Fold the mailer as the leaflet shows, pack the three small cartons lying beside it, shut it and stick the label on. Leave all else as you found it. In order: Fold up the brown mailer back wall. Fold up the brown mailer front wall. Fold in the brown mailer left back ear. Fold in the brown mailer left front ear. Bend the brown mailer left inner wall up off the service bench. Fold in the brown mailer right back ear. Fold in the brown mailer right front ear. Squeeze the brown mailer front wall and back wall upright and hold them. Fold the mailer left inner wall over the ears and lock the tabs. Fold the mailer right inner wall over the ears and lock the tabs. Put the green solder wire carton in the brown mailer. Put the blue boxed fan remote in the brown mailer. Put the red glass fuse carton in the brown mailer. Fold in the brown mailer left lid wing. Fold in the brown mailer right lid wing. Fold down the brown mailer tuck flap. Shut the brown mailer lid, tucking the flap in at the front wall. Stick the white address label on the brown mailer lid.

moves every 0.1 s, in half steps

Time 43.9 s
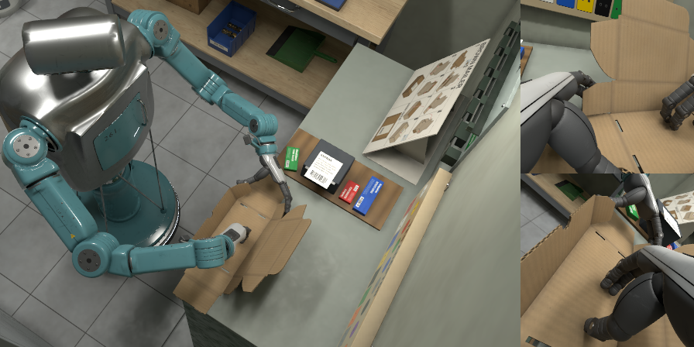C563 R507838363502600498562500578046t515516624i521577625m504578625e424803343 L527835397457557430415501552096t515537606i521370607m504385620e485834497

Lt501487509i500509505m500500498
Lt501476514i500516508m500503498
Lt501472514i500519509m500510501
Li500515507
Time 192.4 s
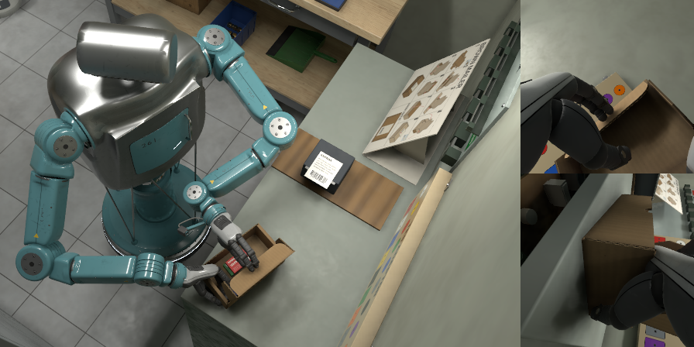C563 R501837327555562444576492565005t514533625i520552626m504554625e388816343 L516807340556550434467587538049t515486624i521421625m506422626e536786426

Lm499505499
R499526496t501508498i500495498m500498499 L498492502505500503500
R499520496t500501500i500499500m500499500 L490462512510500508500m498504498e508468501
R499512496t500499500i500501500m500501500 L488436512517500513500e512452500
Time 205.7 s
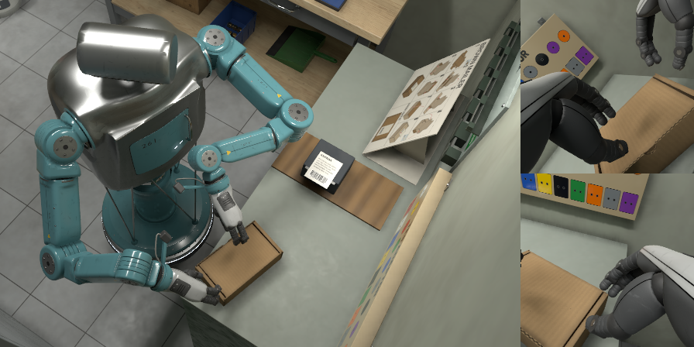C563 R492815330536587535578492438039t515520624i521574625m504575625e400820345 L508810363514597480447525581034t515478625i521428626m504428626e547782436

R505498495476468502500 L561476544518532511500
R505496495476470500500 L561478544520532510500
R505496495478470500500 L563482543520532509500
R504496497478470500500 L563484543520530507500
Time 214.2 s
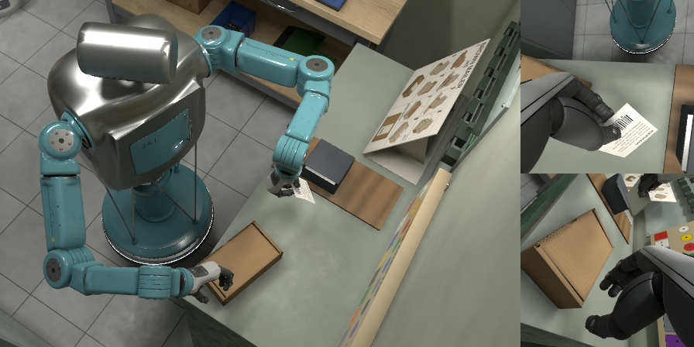C563 R496812324527593474575496566040t515520624i521574625m504575625e409803335 L545799391563576515574435517000t515458624i521447625m504447625e556759450

L451510456502536491500e474494456
L453510456501538492500e472492456
L453510456499538492500
L453510458499536492500
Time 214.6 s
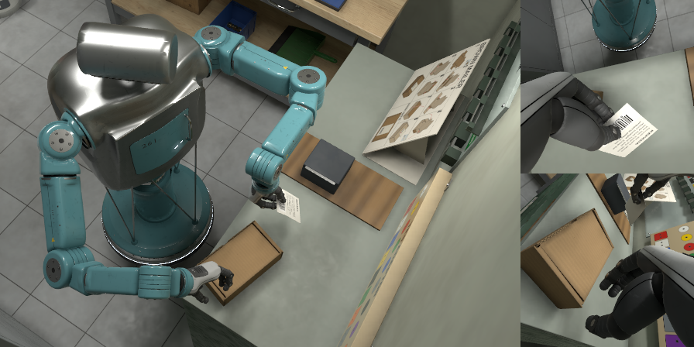C563 R496812324527593474575496566040t515520624i521574625m504575625e409803335 L536801381569572498572431497000t515458624i521447625m504447625e550758440

L453510458499536492500
L453510456499538492500
L453510456499538492500
L453510458499536492500t500493498i500505498
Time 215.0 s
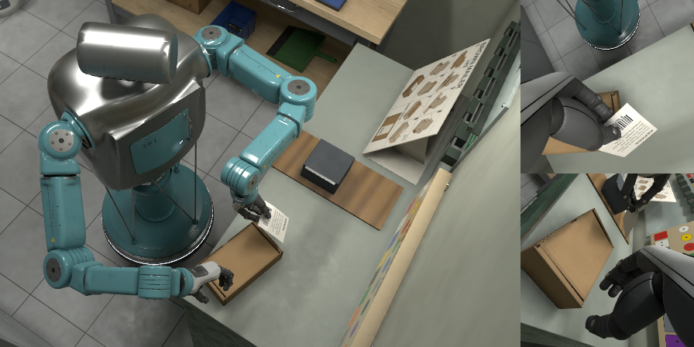C563 R496812324527593474575496566040t515520624i521574625m504575625e409803335 L526803371570568479564426479000t515458624i521447625m504447625e544759432

L453510458497536493500
L455510457495538493500
L455510457495538493500
L455510457495538493500e471498477
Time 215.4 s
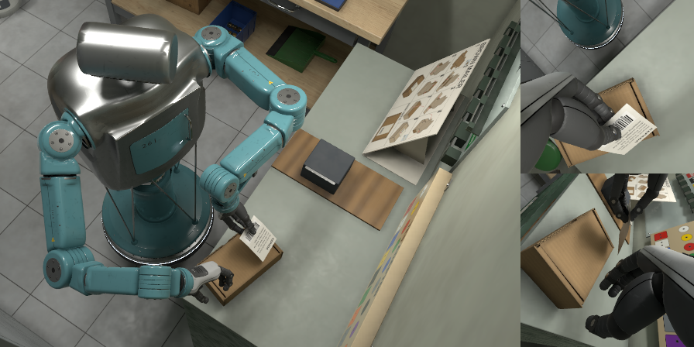C563 R496812324527593474575496566040t515520624i521574625m504575625e409803335 L516805361565563458553423465000t515459624i521447625m504447625e537759426

L455510457495536493500e472498479
L455510457495536493500e469500477
L460510461495534495500
L475506474495522497500
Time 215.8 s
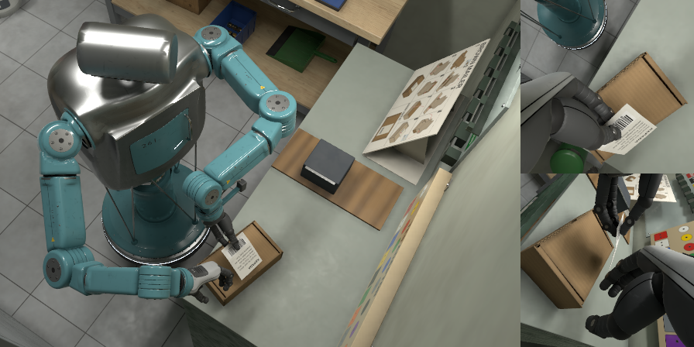C563 R496812324527593474575496566040t515520624i521574625m504575625e409803335 L507807352555558441538419456000t515459624i521447625m504447625e531760421

hold
hold
L500500500
hold
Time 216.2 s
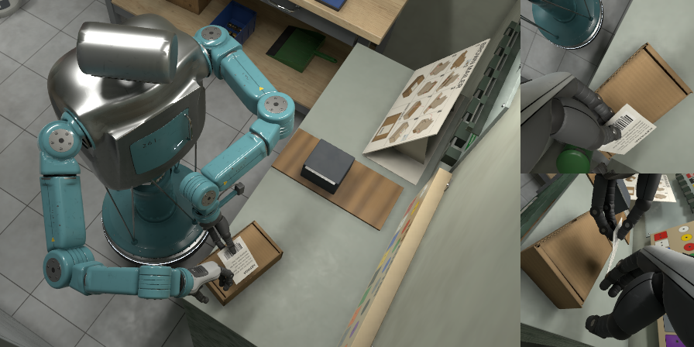C563 R496812324527593474575496566040t515520624i521574625m504575625e409803335 L506807350553557438536418456000t515459624i521447625m504447625e531760421

L498514500500502500500
L498540500502502498500
R517504513 L498554500
R544512539 L496546503
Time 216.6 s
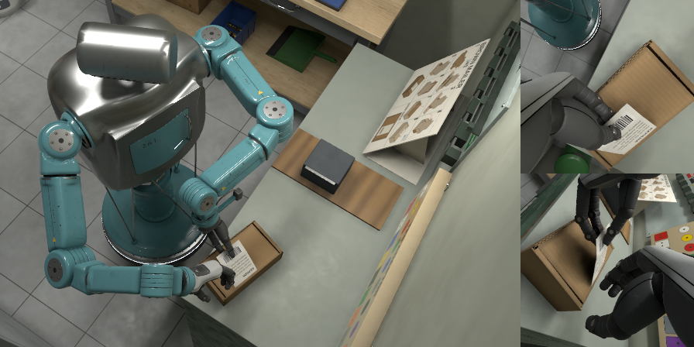C563 R498813326527593474575496566040t515520624i521574625m504575625e410803335 L505815350553557438535418455000t515459624i521447625m504447625e530763420

R564518557 L493534507
R567520563 L494526511
R557522555 L492520510
R542530541 L495514507
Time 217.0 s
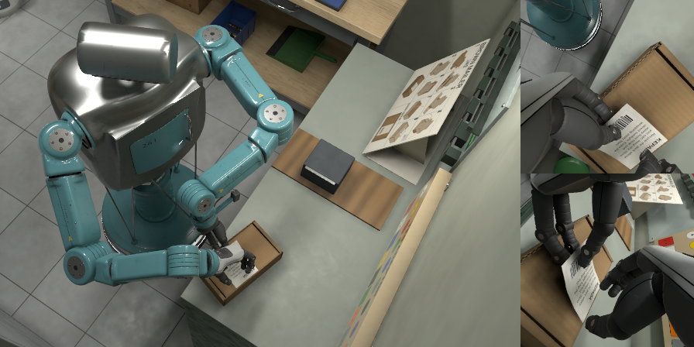C563 R511817338527593474575497566040t515520624i521574625m504575625e420806339 L504820352553557438535418455000t515459624i521447625m504447625e531767420

R527536525 L496508503e502512502
R515536516
R505532507
R501526504
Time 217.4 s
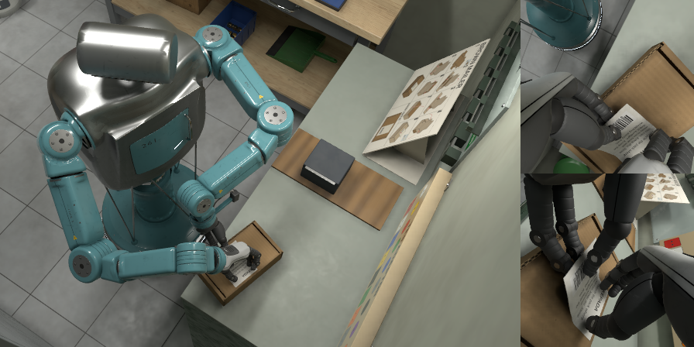C563 R514823341528593474575496566040t514519624i521574625m504575625e421809341 L504821352553557438535418455000t515459624i521447625m504447625e531768420

R500522500
R500522498t502500500
R500522498500500502500
hold
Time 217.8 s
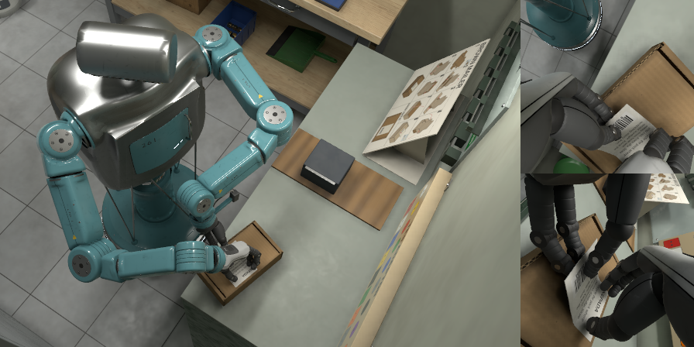C563 R514823341528592474575496566040t513518624i520573625m504575625e421809342 L503821352554557438535418455000t515459624i521447625m504447625e531768420

Rt503501501i501502501 L500500500
Lt500494498
Rt504501501 Lt500498499i500501499m500501499
Ri502503501 Lt500501500i500499500m500499500
Rt504501500 Lt500501500i500498500m500498500
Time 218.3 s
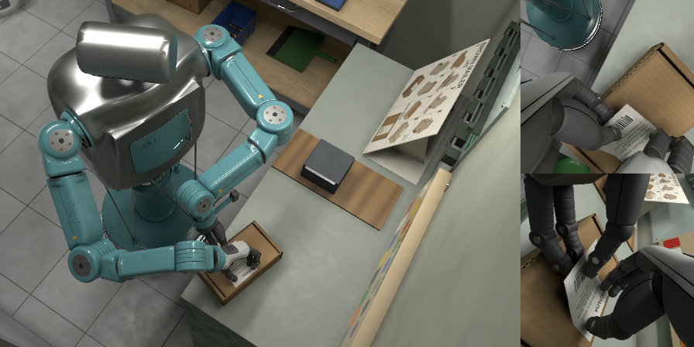C563 R514823341528592473575496566040t514519625i521573625m504575625e421809342 L503821352553557438535418455000t515459624i521447624m504447625e531768420

Rt505501500 Lt500502500i500498500m500498500
Ri501504501 Lt500503500i500497500m500498500
Rt505502500 Lt500507500i500494500m500494500
Lt500507500i500492500m500494500
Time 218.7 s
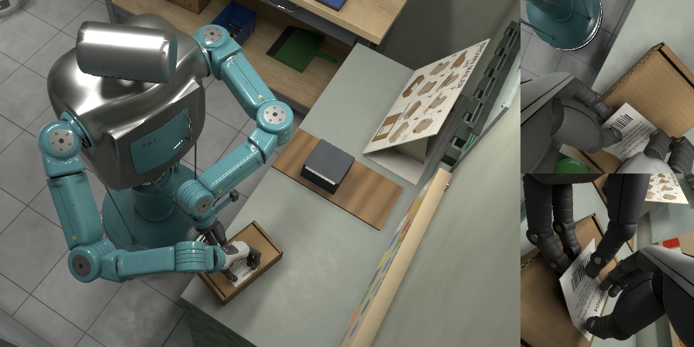C563 R514823341529592474575496566040t514519624i521573625m504575625e421810342 L503821353553557438535418455005t515463624i521443625m504443625e531768420

Li500491500m500494500
Ri501504500 Li500493500
Ri501505500 Li500499501m501496500
R500522498t505502500 Li500503501m501496501
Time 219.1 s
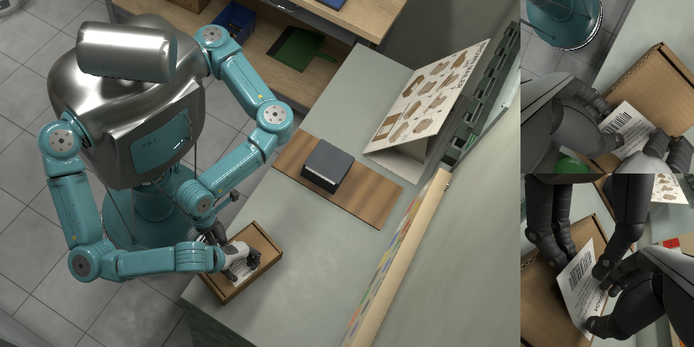C563 R514823341528592473575496566040t514519624i521574625m504575625e421810342 L503820352554557438535418455015t515468624i521434625m504440625e531768420

Lm501495501
Rt506501501i501504501
hold
Lm500495501
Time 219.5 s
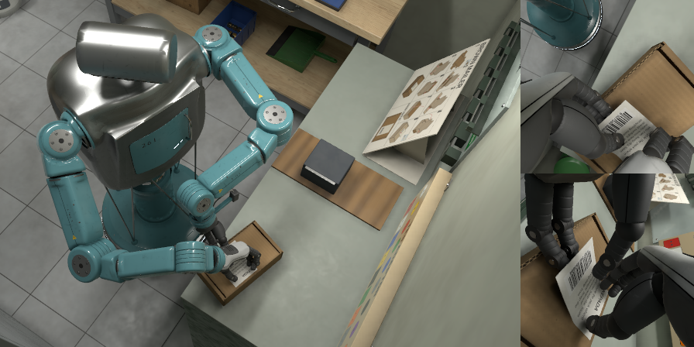C563 R514823341528592473575496566039t514520624i521574625m504575625e421809342 L503820352553557438535418455014t515468624i521438626m505439625e531768420

L497500505
Rt506500500 L492494512
L490484522
L496478531m499497501
